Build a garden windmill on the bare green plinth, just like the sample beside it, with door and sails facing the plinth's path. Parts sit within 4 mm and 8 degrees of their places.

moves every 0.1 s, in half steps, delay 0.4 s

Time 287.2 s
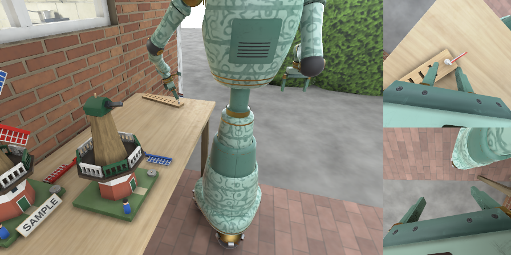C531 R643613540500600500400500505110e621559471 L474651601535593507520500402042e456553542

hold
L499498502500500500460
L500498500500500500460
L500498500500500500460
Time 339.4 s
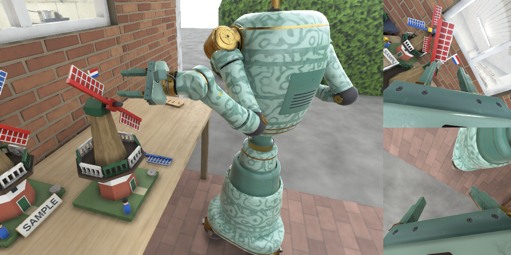C531 R642653542500600500411500455110e671593476 L449550399402506517508430571052e553593414

R500456500e513458504 L500454500e513446487
R500458500e513458504 L499458502e513448487
R500458500e515458507 L499458502e515446488
R500462500e516456508 L500462500e516446491
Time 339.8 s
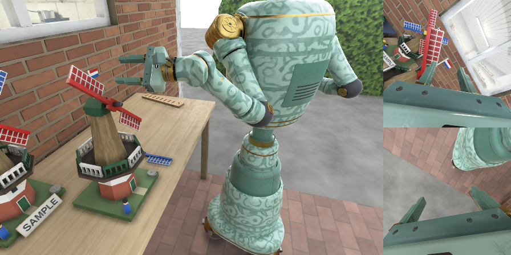C531 R642644542500600500411500455110e673584477 L449540399402506517508430571052e556582412

R500474500e516460510 L500474500e516454497
R500486500e516474510 L499486502e514468496
Re513490506 L499494502e508486494
hold
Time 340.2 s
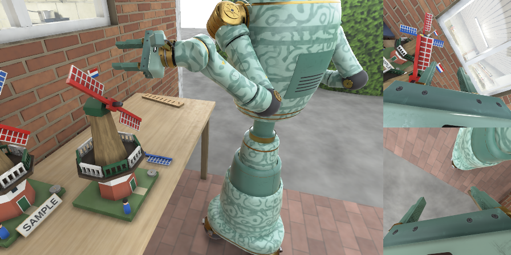C531 R642635542500600500411500455110e676575478 L449531399402506517508430571052e559570409

hold
hold
L499500502498500499500
L494510511495500496500
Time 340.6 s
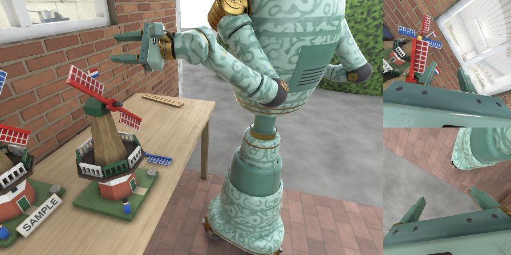C531 R642631542500600500411500455110e679569480 L449527399402506517508430571052e561563408

L488522523489500490500
L480538540482502484500
L476552553478504478500
L474558559474504477500
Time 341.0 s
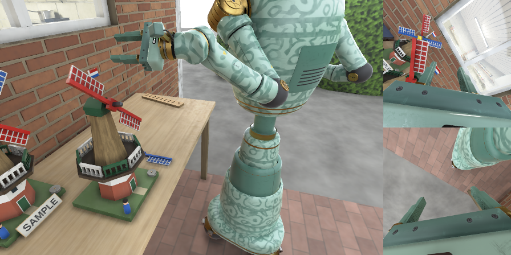C531 R642631542500600500411500455110e679569480 L449528400402507517508431572052e561563408

L476560559473506474500e467502485
L478562560475508475500
L480564561475508475500
L482566559475510473500
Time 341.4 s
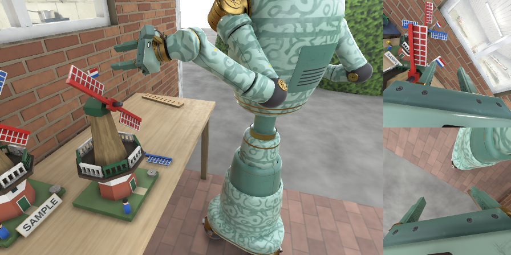C531 R642631542500600500411500455110e679569480 L444537409404522517501441581052e560562406

L483566558475512473500e446500478
L487568557477512473500e442504485
L491566558477512473500e444502485
L495566558477514473500e441496487
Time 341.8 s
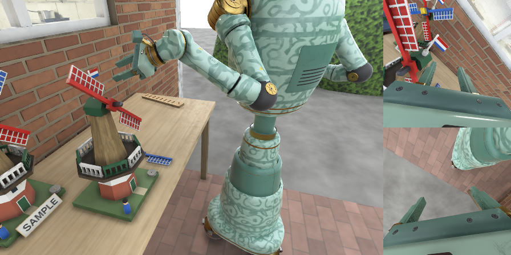C531 R642631542500600500411500455110e679569480 L439551422411542515496459591052e552563403

L498568556477514473500e441498488
L502570556479516474500e439498492
L505570554479518474500e438498496
L508572551482518473500e439498500
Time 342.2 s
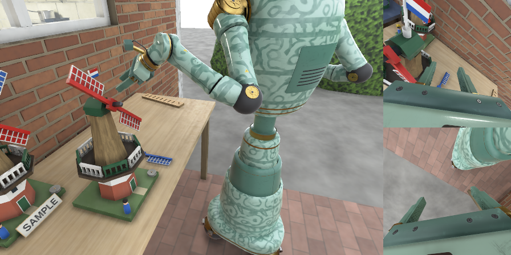C531 R642631542500600500411500455110e679569480 L437566434422561513498476597052e540564400

L511572550482518473500e439498505
L515570549484518473500e442498508
L519572549484520471500e446500511
L523574546484520471500
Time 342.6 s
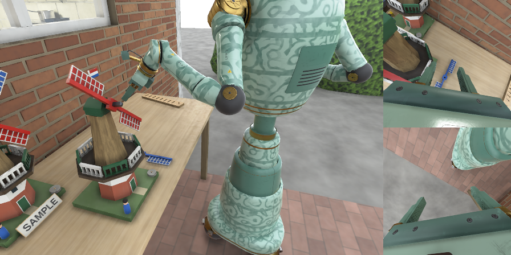C531 R642631542500600500411500455110e679569480 L437582446437577510507492599052e527564399

L523572544486520472500
L523572544488522473500
L523570544490522473500e454510529
L526570542491522472500e459514535
